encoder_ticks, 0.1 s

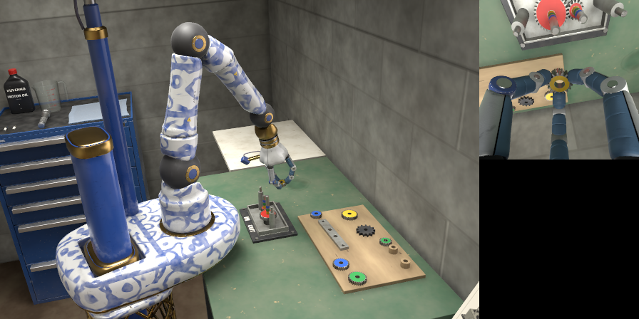R joints -16 7 -11 139 3 19 -31, 407 30 165, 24 1 -97, 80 56 21, 23, tips 0 -19 146, 17 10 146, -16 9 146. Torso joints 590. Base. Camera -353 -1115 891, 43 80 -42, 86 -50 -7
1866,2132,1921,3633,2081,2270,1690,23,0,-19,146,17,10,146,-16,9,146,590,0,0,2048

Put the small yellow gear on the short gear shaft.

1828,2158,1959,3628,2094,2297,1715,8,0,-5,140,0,-1,136,1,0,136,590,0,0,2048
